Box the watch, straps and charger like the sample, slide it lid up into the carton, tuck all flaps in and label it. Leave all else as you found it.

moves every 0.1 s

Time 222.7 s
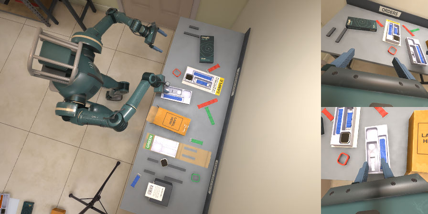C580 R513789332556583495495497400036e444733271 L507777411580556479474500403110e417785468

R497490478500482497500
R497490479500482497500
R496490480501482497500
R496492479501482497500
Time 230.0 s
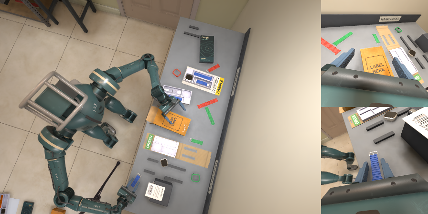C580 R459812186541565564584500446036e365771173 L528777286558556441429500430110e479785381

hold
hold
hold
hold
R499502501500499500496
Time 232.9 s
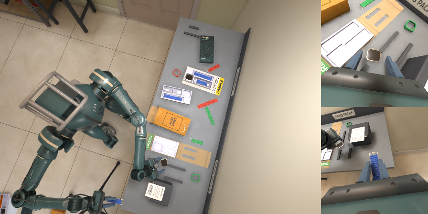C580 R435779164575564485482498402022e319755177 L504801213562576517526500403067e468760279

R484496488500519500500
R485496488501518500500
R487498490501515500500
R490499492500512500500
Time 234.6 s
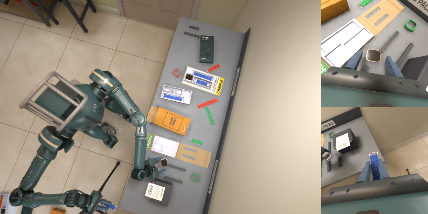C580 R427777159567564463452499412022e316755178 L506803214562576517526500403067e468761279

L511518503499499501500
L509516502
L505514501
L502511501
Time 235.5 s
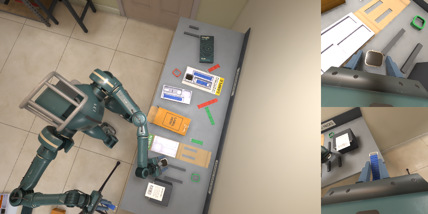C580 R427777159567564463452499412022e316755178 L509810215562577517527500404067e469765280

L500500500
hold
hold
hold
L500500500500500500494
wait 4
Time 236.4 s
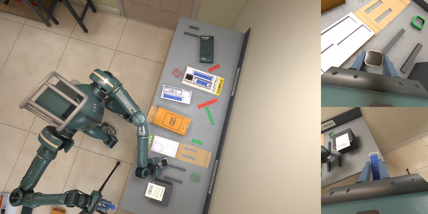C580 R427777159567564463452499412022e316755178 L509810215562577517527500404051e469765280

R509496512500499500500 L500487500
R519492525500497500500 L500473501
R527491535500495500500 L502464506500502500500
R531493540500494500500e533489489 L503464513500505500500
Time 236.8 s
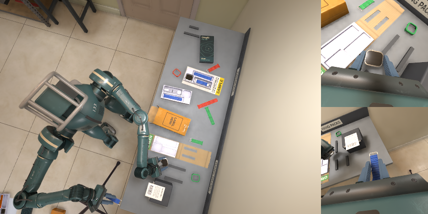C580 R435774170569564466457499410022e323754175 L509799216562577515524499403051e471760281

R533496543500494500500e539487490 L506468525500509500500
R532498543500494500500e541489492 L508473536501513500500
R532501543500494500500e542492494 L510478544501516500500e540483559
R532502543500494500500e544492496 L509481547501518500500e535483565
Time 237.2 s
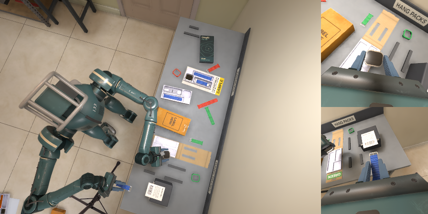C580 R447773185571564471464498407022e340749172 L512789229564576504508499400051e486754300

R532505543500493500500e546493499 L509483549501518501500
R532507543500493500500 L509485549501518501500
R531510542501494500500 L509486548500518501500
R530511540501495500500 L509488548500518501500
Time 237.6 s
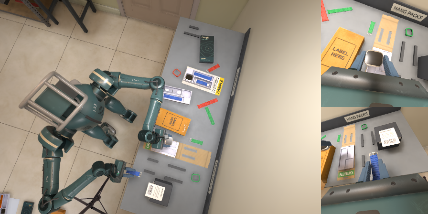C580 R462777205573565479473499404022e360747172 L516782252563576485477499403051e496750328

R526512534500495500500 L509489549501519501500
R520511526500496500500e528499507 L508490548501519500500
R510507515e515500504 L507491548500518500500
R503502505e506501502 L507493548500518501500
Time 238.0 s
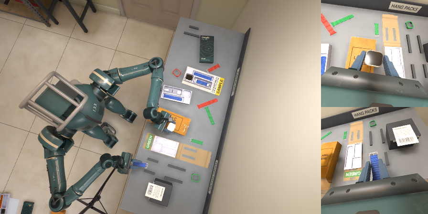C580 R469781214574565482478499403022e372748174 L519777272556576468452499412051e494752358

L508496548500518501500
L508499547501518500500
L506501541501515500500
R500500500 L504502532500512500500
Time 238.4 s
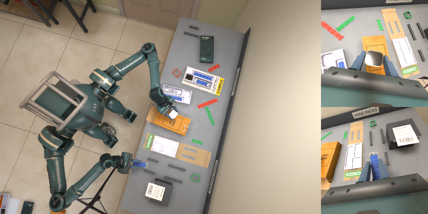C580 R469781214574565482478499403022e372748174 L522777291548576456432500426051e483755383

L503502518500507500500
hold
hold
L500500500
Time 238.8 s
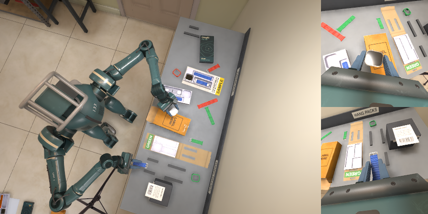C580 R469781214574565482478499403022e373748174 L522777293546576454429500429051e480756388

hold
B499502500
B499504500
B498506500
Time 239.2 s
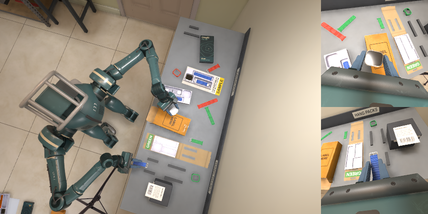C580 R470781215574565482478499403022e373748175 L523777295546576454430500429051e480756389

B497509500
B497512500
B496515500
B495518500
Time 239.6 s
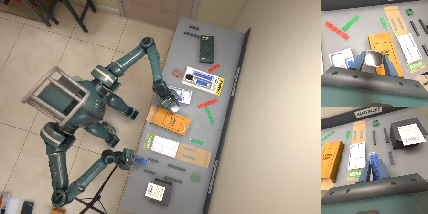C580 R472781220574565482478499403022e375748180 L524777299546576454430500429051e482756393

B494521500
B494523500
B493524500
B492527500
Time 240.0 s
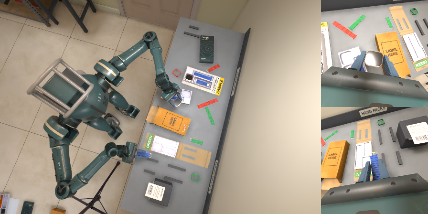C580 R476781230574565482478499403022e378748189 L529777309546576454430500429051e485756403

B491529500
B491531500
B491533500
B490535500
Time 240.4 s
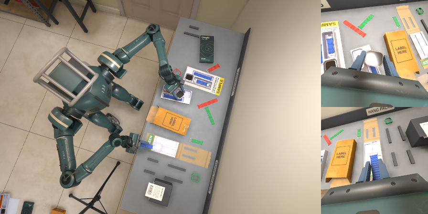C580 R481781243574565482478499403022e383748201 L534777322546576454430500429051e490756415

B490536500
B489537500
B489538500
B489539500
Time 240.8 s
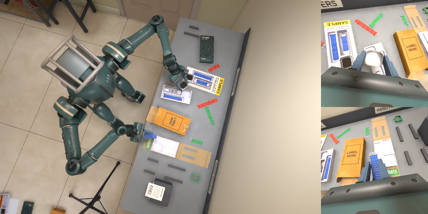C580 R486781257574565482478499403022e389748217 L539777336546576454430500429051e496756431

B489540500
B488541500
B488541501
B488541501
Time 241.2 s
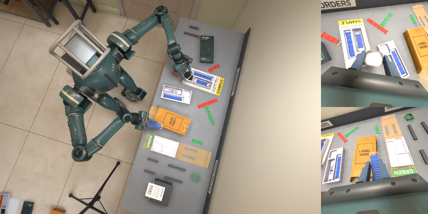C580 R493781276574565482478499402022e395748233 L546777355546576454430500429051e502756447

B489541500
B489541499
B489540500
B488540500
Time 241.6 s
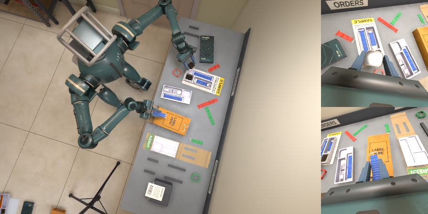C580 R499781290574565482478499403022e402748250 L552777369546576454430500429051e509756464

B489539500
B489538500
B490536500
B490535500
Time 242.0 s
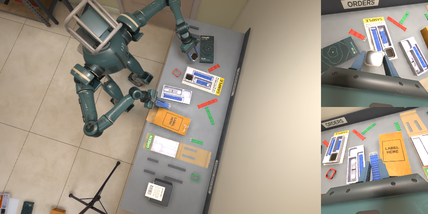C580 R506781307574565482478499403022e408748266 L559777387546576454430500429051e515756480

B490533500
B491532500
B492530500
B492528500
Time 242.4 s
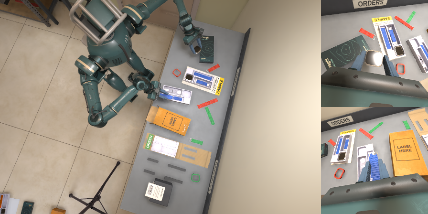C580 R510781319574565482478499403022e413748279 L563777398546576454430500429051e520756493

B492525500
B493523500
B495520500
B495518500
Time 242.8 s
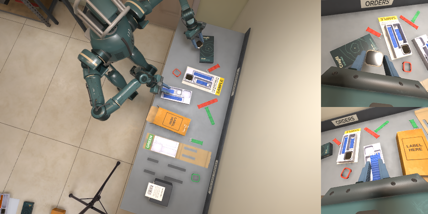C580 R514781329574565482478499403022e417748288 L567777409546576454430500429051e524756502

B496515500
B496513500
B497510500
B498507500
